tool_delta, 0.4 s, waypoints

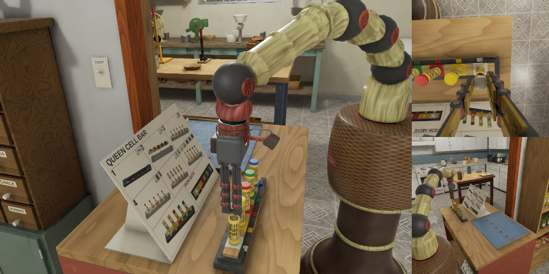R 48 436 593, 0 100 1, -31 1 -95, 26. Base. Camera 595, -2 42 91, 100 4 0

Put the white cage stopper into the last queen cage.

R500500518500500500492
